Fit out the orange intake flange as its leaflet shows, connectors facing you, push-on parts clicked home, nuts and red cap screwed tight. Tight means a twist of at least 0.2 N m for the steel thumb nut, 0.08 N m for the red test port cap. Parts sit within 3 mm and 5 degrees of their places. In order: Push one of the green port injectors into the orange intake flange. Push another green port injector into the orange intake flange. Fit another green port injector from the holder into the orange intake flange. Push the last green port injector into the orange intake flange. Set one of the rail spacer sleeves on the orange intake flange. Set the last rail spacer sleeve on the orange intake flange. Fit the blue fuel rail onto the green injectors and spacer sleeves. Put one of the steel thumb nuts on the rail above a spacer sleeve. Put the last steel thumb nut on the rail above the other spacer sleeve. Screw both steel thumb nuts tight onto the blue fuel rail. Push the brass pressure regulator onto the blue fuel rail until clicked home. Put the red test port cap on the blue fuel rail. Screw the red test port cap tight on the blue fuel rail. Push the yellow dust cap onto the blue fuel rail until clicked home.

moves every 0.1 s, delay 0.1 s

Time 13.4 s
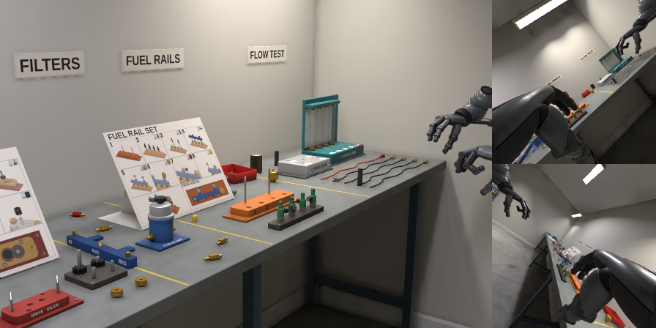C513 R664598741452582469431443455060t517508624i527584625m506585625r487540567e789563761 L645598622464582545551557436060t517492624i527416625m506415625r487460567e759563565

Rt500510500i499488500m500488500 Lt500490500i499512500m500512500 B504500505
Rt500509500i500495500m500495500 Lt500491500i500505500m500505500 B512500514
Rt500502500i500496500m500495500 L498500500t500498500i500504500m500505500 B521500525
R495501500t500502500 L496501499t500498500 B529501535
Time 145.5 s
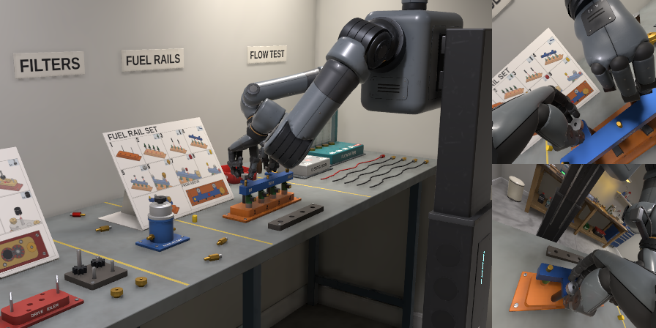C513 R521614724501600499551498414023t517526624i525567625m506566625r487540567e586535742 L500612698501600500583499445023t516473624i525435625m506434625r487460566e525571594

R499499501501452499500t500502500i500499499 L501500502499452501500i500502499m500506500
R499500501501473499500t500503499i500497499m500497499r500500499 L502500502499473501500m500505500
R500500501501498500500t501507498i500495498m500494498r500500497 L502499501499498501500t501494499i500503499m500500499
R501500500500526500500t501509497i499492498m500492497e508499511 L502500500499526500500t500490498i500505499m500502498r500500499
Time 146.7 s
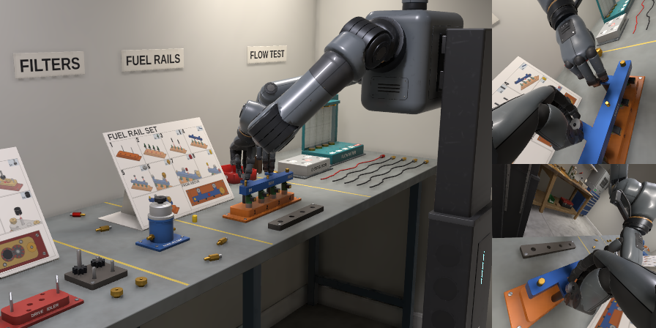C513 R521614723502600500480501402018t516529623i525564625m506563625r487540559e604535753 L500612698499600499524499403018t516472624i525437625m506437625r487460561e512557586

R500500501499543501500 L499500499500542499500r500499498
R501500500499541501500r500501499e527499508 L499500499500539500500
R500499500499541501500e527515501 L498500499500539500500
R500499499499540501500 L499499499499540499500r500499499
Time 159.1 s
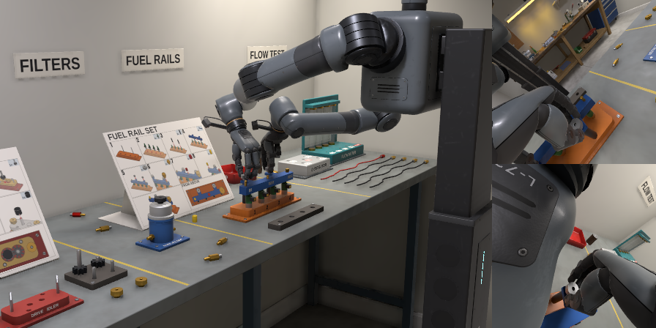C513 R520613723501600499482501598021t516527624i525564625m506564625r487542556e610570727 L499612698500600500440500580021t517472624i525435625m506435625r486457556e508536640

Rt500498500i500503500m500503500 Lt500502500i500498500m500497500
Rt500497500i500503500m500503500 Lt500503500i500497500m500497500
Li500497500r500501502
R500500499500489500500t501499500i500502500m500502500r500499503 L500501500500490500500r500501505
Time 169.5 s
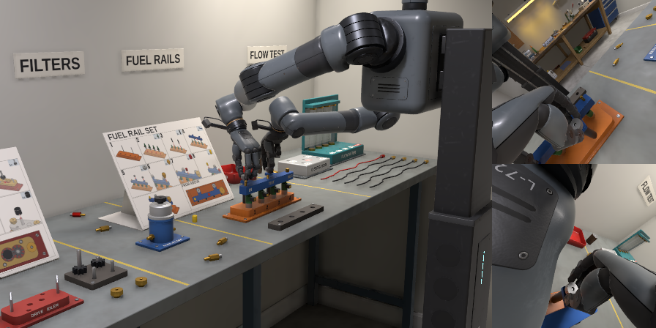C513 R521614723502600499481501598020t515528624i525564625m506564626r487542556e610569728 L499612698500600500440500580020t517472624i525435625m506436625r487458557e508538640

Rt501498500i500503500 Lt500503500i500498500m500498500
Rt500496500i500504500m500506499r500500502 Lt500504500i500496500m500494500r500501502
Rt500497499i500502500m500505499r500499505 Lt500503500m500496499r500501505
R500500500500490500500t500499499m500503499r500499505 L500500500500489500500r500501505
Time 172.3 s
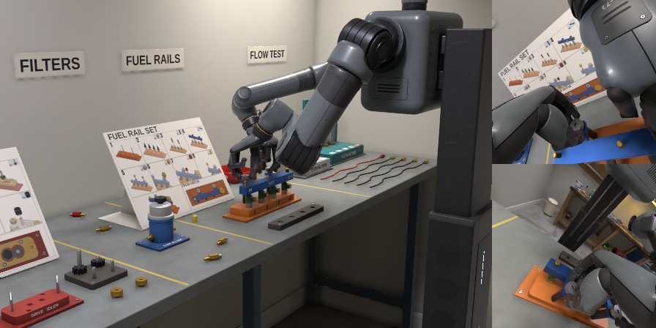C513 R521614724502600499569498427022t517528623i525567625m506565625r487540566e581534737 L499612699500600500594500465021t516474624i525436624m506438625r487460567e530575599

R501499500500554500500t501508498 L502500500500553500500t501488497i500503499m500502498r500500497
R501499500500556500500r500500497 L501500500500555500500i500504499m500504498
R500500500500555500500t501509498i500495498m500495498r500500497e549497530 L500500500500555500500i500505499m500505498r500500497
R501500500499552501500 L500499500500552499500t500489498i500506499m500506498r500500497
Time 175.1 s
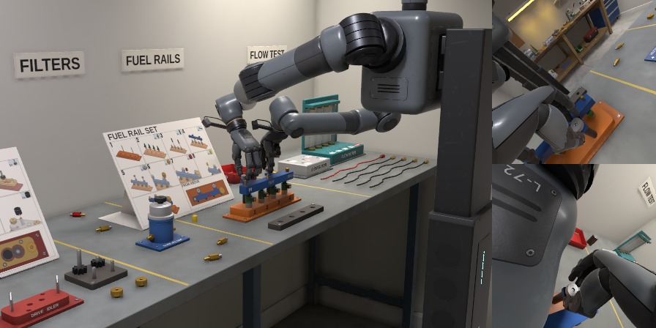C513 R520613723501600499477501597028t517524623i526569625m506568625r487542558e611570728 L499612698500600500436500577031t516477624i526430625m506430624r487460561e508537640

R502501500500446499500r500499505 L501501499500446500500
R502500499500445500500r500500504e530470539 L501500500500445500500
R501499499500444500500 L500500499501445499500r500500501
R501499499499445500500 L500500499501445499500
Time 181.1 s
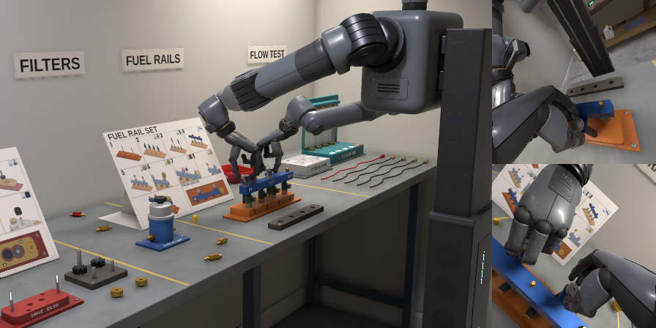C513 R520615723502600500409502541029t517524623i526569625m506570625r487540566e625557747 L499613699499600499400499497029t517476624i526430624m506430624r487460567e502542622

R501499500499448500500 L500499499501448500500
R501499502499454500500 L500499499501454499500
R500499502499461500500 L500500499501460499500
R500499503499464500500t500501500i500497500m500498500 L501500500501463500500t500498500i500501500m500501500
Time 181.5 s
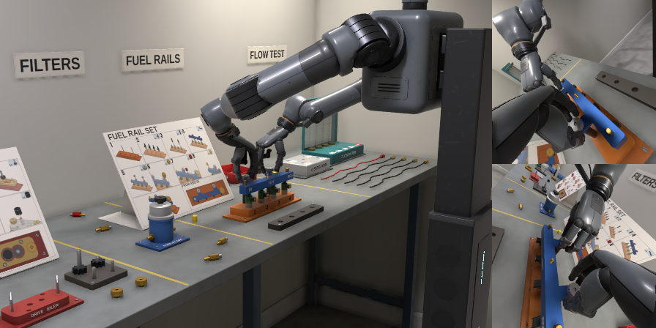C513 R521615722503600500406503467029t517524623i526569625m506570625r487540567e623538758 L499613698499600499430499429029t517476624i526430624m506430624r487460567e501544600

R500499503499464500500t500504500i499494500m500495500 L501501500501464500500t500494500i500504500m500505500e514518473
R500498501500464500500e480503494 L501500500501464500500e520527477
R500498499500464500500t500504500i500499500m500495500e482518489 L501500499501465500500t500495500i500504500m500505500
R501499499499475500500t500504500m500495500 L501498500501476500500t500501500i500504500m500505500
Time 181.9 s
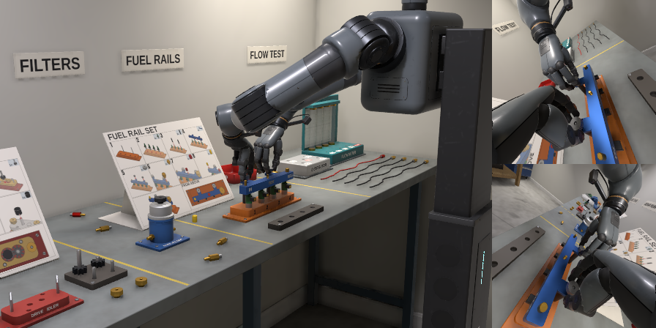C513 R522615723502600500437501423023t517526623i525566625m506566625r487540567e614530758 L499613698500600499478499402022t517472624i525433624m506434624r487460567e506550589

Rt500501500m500499500 L501499501i500499500m500505500
Rt501514496i499490497m500494497r500500499 L500500501500498501500t502484495i500506498m500506497r500500499
R500500500500500499500t503531487i498481493m500485492r500500497 Lt504465486i499514495m500512494r500500497
Rt506545475i498474489m500477487 Lt505463484i499516494m500512493
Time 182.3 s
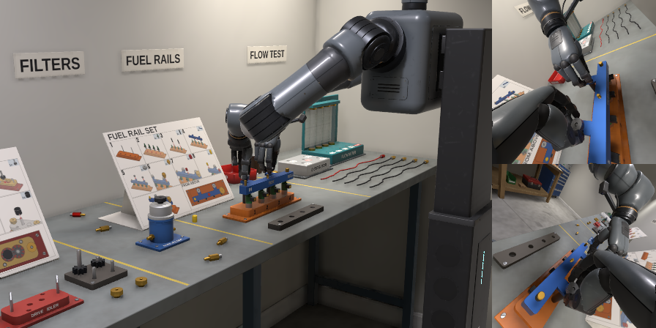C513 R522615723502600499455500411019t517529623i525565625m506564625r487540567e611534756 L499613698500600500500500400019t516472624i525434624m506439624r487460566e509554586

Rt505540479i498478491m500480489r500500497 Lt505467486i499515495m500510495r500500497
Rt506543476i498476490m500478489r500500497 Lt506464483i498519494m500513494r500500497
Rr500500497 Lt507460480i498521493m500514493r500500497
Rr500500497 Lt508456476i498523491m500516492r500500497
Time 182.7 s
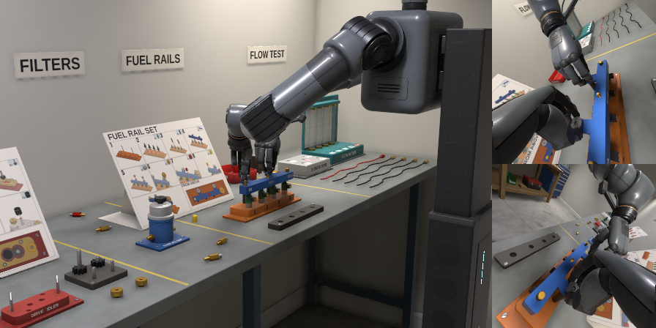C513 R522615723502600499455500410015t518531623i525563624m506563624r487540563e610534756 L499613698499600500500500400015t516469623i525435624m506440623r487460563e509554586

Rm500478488r500500497 L502499502500501500500t508455474i498525490m500517491r500500497
R500499499500505501500 L502499502500506500500
R500499499500511501500r500501497 L502499502500511500500r500499498
R500499499500513500500 L502499502500514500500
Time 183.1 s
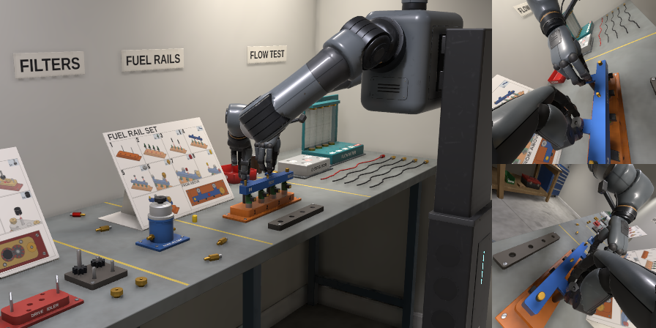C513 R522615723502600499453500412015t517531623i525563624m506563624r487540559e611534757 L499613698499600499497499400014t516468623i525434624m506441623r487460559e509553586

R500499499500514500500 L502499502500516500500
R499499500500515500500r500501499 L502499502500516500500i498526489r500499499
R499499500500515500500 L503499502500516499500
R499499501500515501500 L503499502500516499500
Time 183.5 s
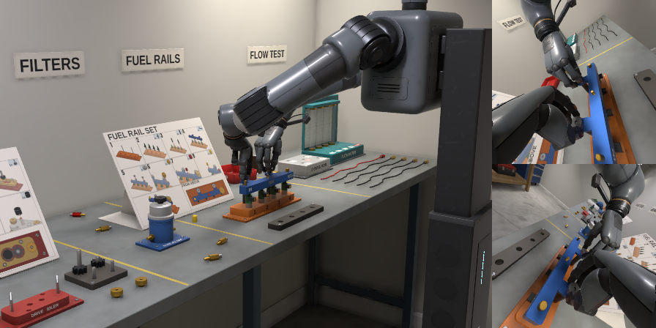C513 R522615723503600499435501424015t514530623i525561624m506563624r487542557e615533758 L499613698499600499476499403014t518468623i525434625m506442623r487459558e505549589

R499500501500515501500 L504499502500516500500m500515492r500499499
R499499501500515501500e508497503 L504499502500516500500
R499499502500515500500t512544475i498479491r500501500 L504499502500516500500
R499499502500515500500 L504499501500516500500
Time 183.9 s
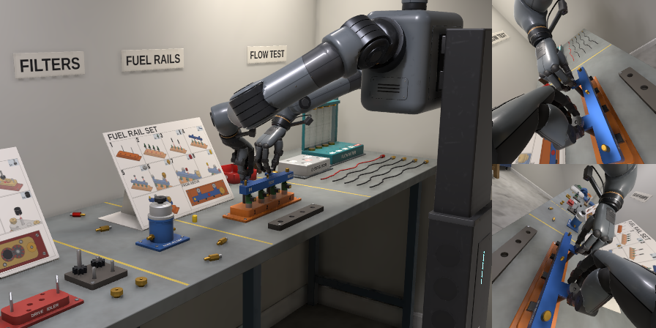C513 R522615722502600499419501442015t512530622i525560624m506563624r486542557e619532759 L498613698499600499453499412014t520468623i525433625m506442623r486457556e503547594

R499499502501515501500 L504499501500516499500t502456475i498528488m500514492
R498499501501516501500t514544475 L505499501500516499500
R498499502500515501500 L505499501500516500500
R499498502500510501500 L506499500500512500500
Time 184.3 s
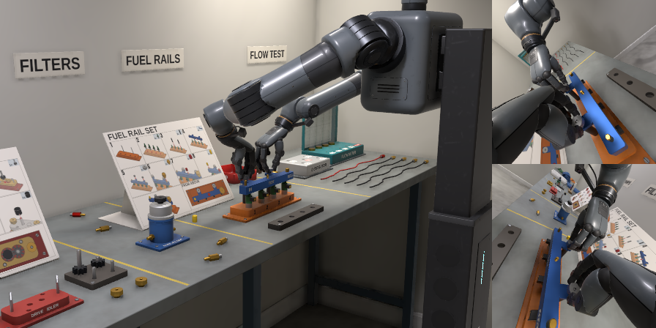C513 R522615722502600499409502459015t512530622i525560624m506563624r486543557e622535759 L498613698499600500438499422011t515466622i525433625m506444622r486457556e502546597

Lt514461477i498529489m500512494
R499499501501502500500 L502503493t513471482i498522491m500516492
R498499501 L500503491m500519491
Rt514543476i498478490 Lt510477486i499513495
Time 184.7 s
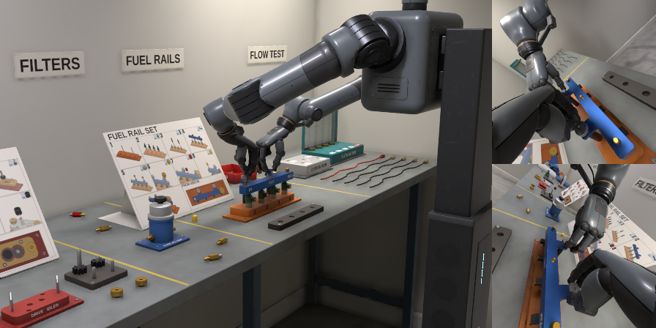C513 R522615722502600499406501466015t513531622i525561624m506564624r486543557e624538758 L500612701500600501430500429000t512448616i524447621m506442623r486457556e502546600

Rt513538481i498481492m500480490 Li499513494m500520490
R498498501t505517495i499492498m500491497 L496505493t507485492i499509497m500515493r500500502
Rt499500500i500501500m500501500 Lt504506502i500497500m500502498r500501505
R498497500t499499500m500501500 L497505493t501524506i501486502m500491501r500502509
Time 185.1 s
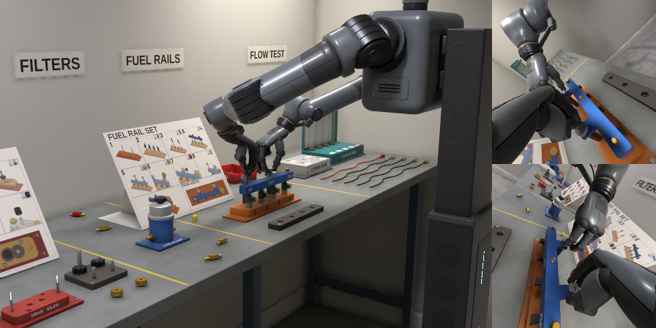C513 R522615722502600499406501466016t514530623i525561625m506564624r486543557e624538758 L500611700500600501430500429000t514448617i524446622m506442623r486457557e501546600

R499498501t500499500i500502500m500502500 Lt501527506i501484502m500488501r500502508
Rt500499499i500502500m500502500 L499505496t502527506i501484503
Rt500497499i500504500m500504500 L499506498t502527505i501492501m500495501
Rt502495500i501506500m500504500r500498504 Lt503529505i500499500r500500501
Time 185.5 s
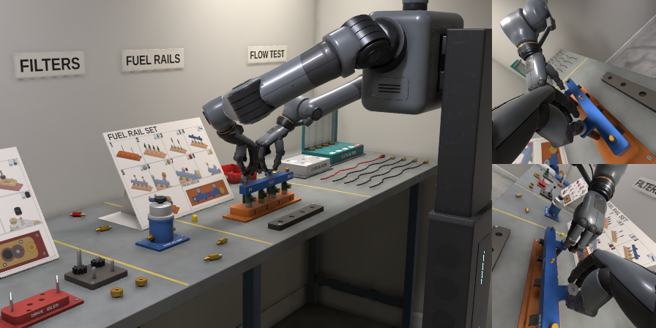C513 R521614722502600499406501467022t513527623i525564625m506566625r486543557e624538758 L500611699499600501430500429010t516458619i526431624m506432624r487460566e501546599

R499501499500495499500t503497501r500499505 L497507495499495500500t502530505i500502500
R499501499500481499500t503499501m500501500r500499505 L496508493499481499500t502531505
R499501499501470500500t502501501r500499505 L495509491498469499500t502532504
R498501499501465500500t502505500i500495500m500495500r500498506 L496510490498464500500t500511504i500505500m500505500
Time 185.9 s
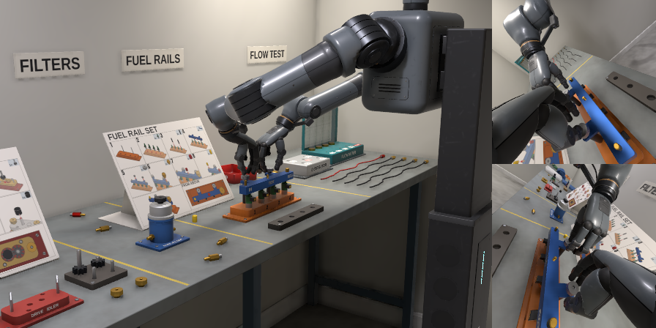C513 R522615723502600499411502455030t515523623i526570625m506570625r487542561e621534759 L501610701499600501439500421019t517465620i526430625m506430625r487460567e502546597

R498500498500463499500t501505500 L497511489499463500500t500507503i499506500
R498499497500463499500t501505500i500499500m500495500 L499510489499463499500t500506503i499506500m500506500
R499499497499473500500t500504500m500501500 L501509492500473499500t500507504i499506500m500506500
R500499500499488500500t500501500i500497500m500499500 Lt500509505i499506500m500506500
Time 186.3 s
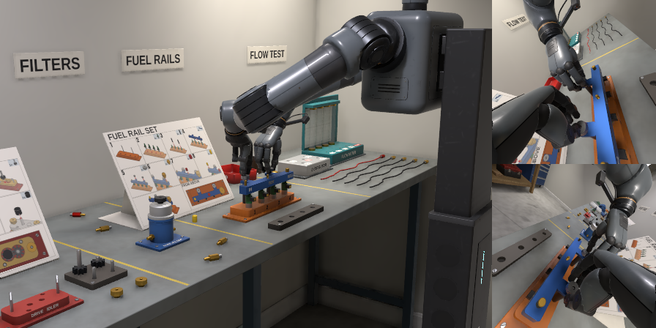C513 R522615723502600500447501415022t517527623i525566625m506565625r487540567e611531758 L499611699499600500489500401007t517459619i525435625m506435625r487460567e506550588

Rt502522493i499487497m500490496r500501498 L503509497t500509505i499506500m500506500
Rt505538482i498478492m500481491r500500497 Lt500507504i500501500m500506500
Rt506545475i498477490m500477488 Lt501505503m500506500
R499499500r500500497 L502510497t501503502m500506499
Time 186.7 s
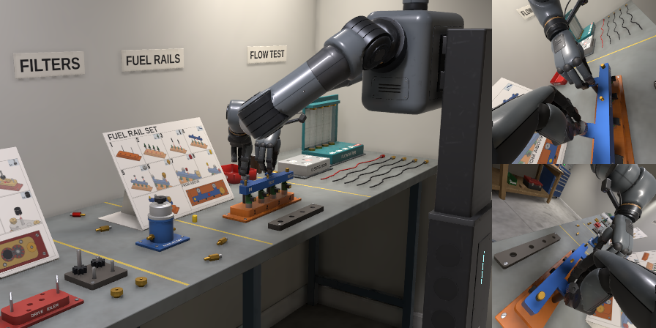C513 R522615723502600499456500410016t517530623i525563624m506563624r487540565e609532757 L499610699498600501499501400000t516457621i525441625m506442625r487460567e508552586

R499499500t506544475i498477490m500477488r500500497 Lt501503502
Rr500500497 L501510497t501502502m500501499
Rr500500497
Lt501501501i500503499m500503498
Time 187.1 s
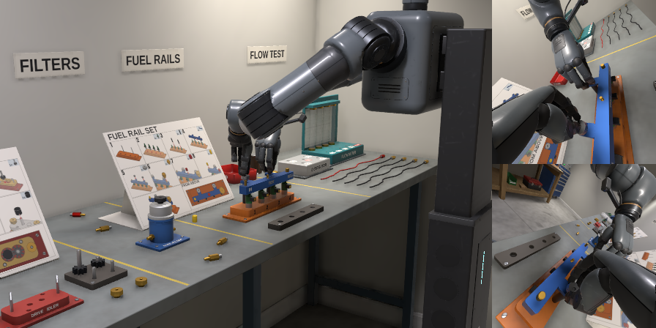C513 R522615723502600499456500410015t517531623i525562624m506563624r487540562e609532757 L499610699498600501499501400000t516456622i525439625m506445626r487460567e507552586

R498499499500504500500r500500497 L502511497499504499500t503487494i499512496m500512494r500500498
R498499499500510500500 L502511498499510499500t506471482i498521491m500521488r500500497
R499499499500514500500 L502511498499514499500t508463474i498523489m500526484
R499499499500515500500r500501499 L502510496498515499500t507466476m500523485r500500497
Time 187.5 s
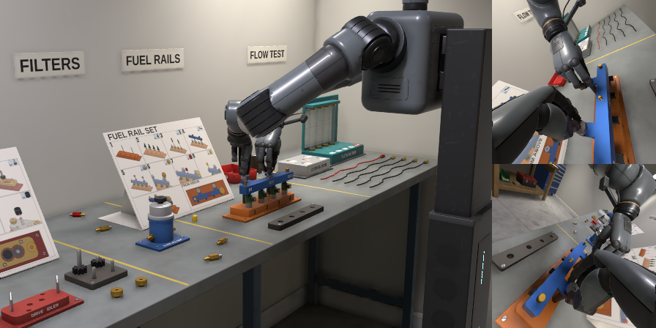C513 R522615723502600499449500414015t516531623i525562624m506563624r487540558e611531757 L499611699498600501492501400000t517452620i524445624m506447624r487460565e506551587

R498500500500515500500 L502509496498515499500r500500497
R498500500501515500500 L503509495498515499500r500500497
R498499500501514500500t512544475r500501499 L502509494498515499500r500500497
R497500501500514500500e505494503 L502509494498515499500r500500497
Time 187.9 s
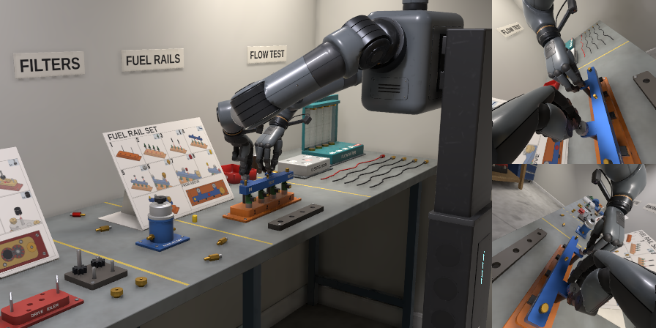C513 R522615722502600499431501427015t511531622i525561624m506564624r487541558e615530759 L499611700499600501471501404000t516450619i524445623m506449624r487460561e503546590

R497500501500515501500 L502509495498515499500
R497499501501516501500t516545475i498480491m500475487r500501499 L502509495498515499500r500499498
R497499501501516500500 L502509494498516500500r500499498
R497499502500515500500 L502510494498516500500t507471481i498519491m500518488r500499498
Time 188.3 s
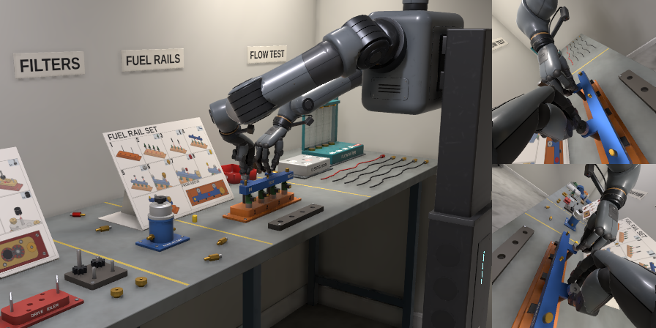C513 R522615722502600499418501443015t510531622i525559623m506564624r487542557e617529760 L499611700499600501451501413000t516450619i524445623m506449623r487459558e501545594

R497499502500515501500 L502510493498515499500t505478485i499514493m500515491r500499498
R497499502501516501500t517545474 L502510493498515499500t503484490i499510496m500511494r500499498
R498499502501512500500 L502510494498511500500t502491494i499507497m500508496r500499498
L501509494498506500500t501498498i500502500m500504498r500499498
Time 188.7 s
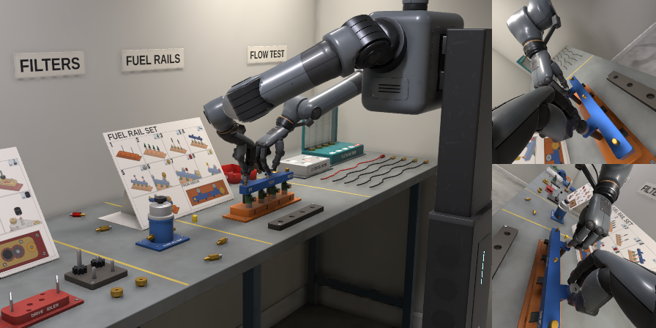C513 R522615722502600499407501462015t510530622i525560623m506564624r486543556e622534759 L499611700500600502433501426000t516451619i524445623m506449623r486458556e501544599

Rt518545474 Lt500505501i500498501m500500501r500499498
Lt499509502i500496502m500498501r500499500
Rt518544477i499482492m500477488 Lm500498501r500500502
R498498503501502500500t503520493i499493497m500489495 Lt499509502i500495502m500495501r500501504
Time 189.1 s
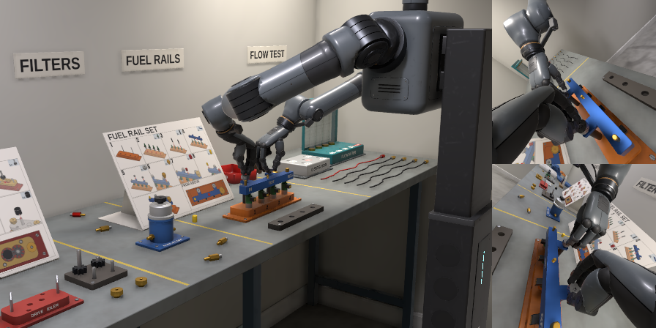C513 R522615722502600499406501466014t517531623i525559623m506564624r486543556e622535759 L499610700499600501430501429000t517455620i524444624m506449624r486457554e501544600

Rt486484505i500504502m500502501 L502508495t500512502i501491502m500489501r500503506
R503499505t485477507i500503501m500506502 Lt500516502i501488501m500484501r500501506
R503500508t486478506i500503500m500507501 Lt500515502i501488501m500486500r500502507
Rt488480504i500503499m500505500 Lt500509501i501488501r500500506
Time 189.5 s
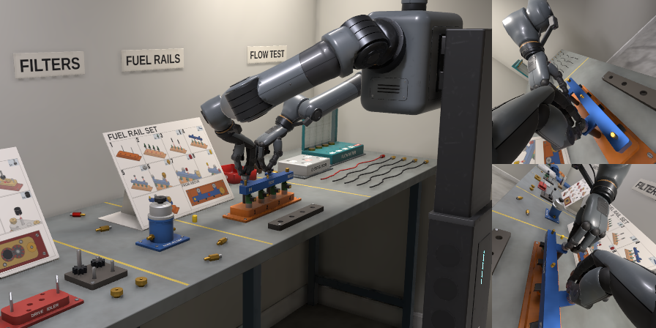C513 R520614720501600499406501466000t524547618i525560624m506562624r486543556e622535759 L499610699500600501430501428013t516468622i525440624m506438626r487459560e501544600

R503504512t490478504i500504500m500505500 L502507501i501490500r500501505
Rt489472505i501506501m500505501r500498505 Li500497499
Rt489470505i500506501m500503500r500499505 L501500504i500501500
Rt488467505m500501500r500499505 Lt501499500i500503500
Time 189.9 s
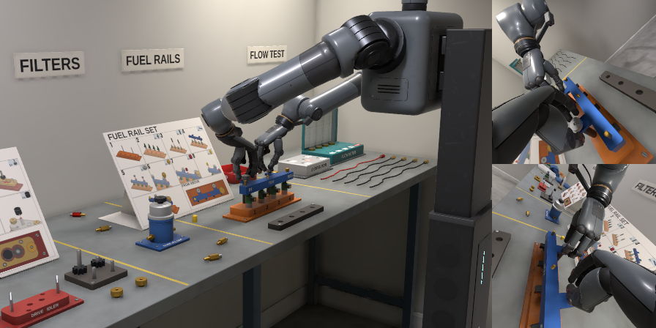C513 R520613719501600498406500466008t522542618i525565624m506569624r487542557e622535759 L499613697500600500430500429032t516477623i526427625m506430625r487460567e501545599

Rt487465505r500499506 Lt501499501m500501499
Rt486464504r500499505
Rt485462503i500501500r500499504 Li500501500
Rt484461502r500500502 L501500503
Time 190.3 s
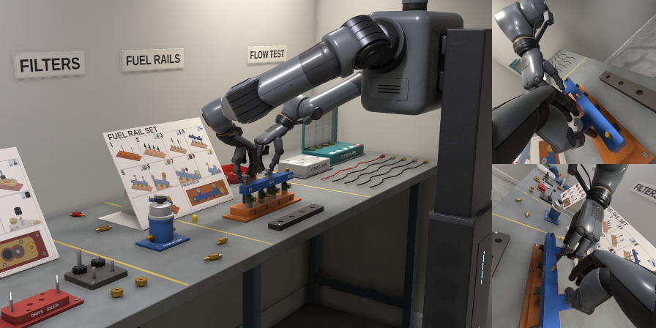C513 R520612719500600498406500466017t522536620i526569624m506570624r487540565e622535759 L499612698500600500430500429030t517477624i526430625m506430625r487460567e501545600

R506508515t483461501
Rt489478498
Rt505514500 L500500501
R499500497t510523501 L498500496500499500500
